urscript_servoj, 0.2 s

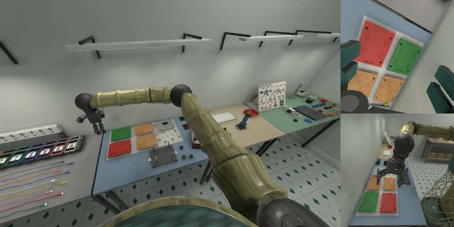R joints 92 6 87 85 78 81 -16, 781 237 291, 26 7 -96, 96 11 27, 112. Torso joints 721. Base. Camera 131 -27 830, 73 -25 -64, -32 -95 0
servoj([1.5986, 0.1088, 1.5247, 1.4843, 1.3531, 1.4135, -0.2879])
rq_move(0)
set_torso([0.721])
set_base([0.000, 0.000, 0.0000])

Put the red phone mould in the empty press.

servoj([1.5918, 0.1180, 1.5370, 1.4588, 1.4378, 1.4709, -0.2754])
set_base([0.000, 0.000, -0.0003])
